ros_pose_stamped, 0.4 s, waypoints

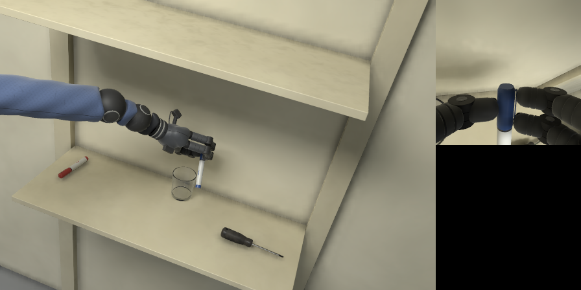R 630 -1019 207, -9 -84 -53, -76 -29 58, 15, tips 0 -21 158, 15 17 159, -15 16 160. Camera -308 -455 940, 71 -46 -53, -44 -88 17
pose: {position: {x: 0.6297, y: -1.0188, z: 0.2066}, orientation: {x: 0.784, y: -0.389, z: 0.169, w: 0.453}}
gripper: {position: 0.0150}
thumb: {thumb_x: 0.0000, thumb_y: -0.0209, thumb_z: 0.1583}
index: {index_x: 0.0152, index_y: 0.0168, index_z: 0.1594}
middle: {middle_x: -0.0152, middle_y: 0.0164, middle_z: 0.1598}

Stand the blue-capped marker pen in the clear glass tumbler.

pose: {position: {x: 0.6551, y: -1.0081, z: 0.2265}, orientation: {x: 0.592, y: -0.513, z: 0.361, w: 0.505}}
gripper: {position: 0.0000}
thumb: {thumb_x: 0.0000, thumb_y: -0.0155, thumb_z: 0.1559}
index: {index_x: 0.0152, index_y: 0.0126, index_z: 0.1575}
middle: {middle_x: -0.0152, middle_y: 0.0125, middle_z: 0.1580}
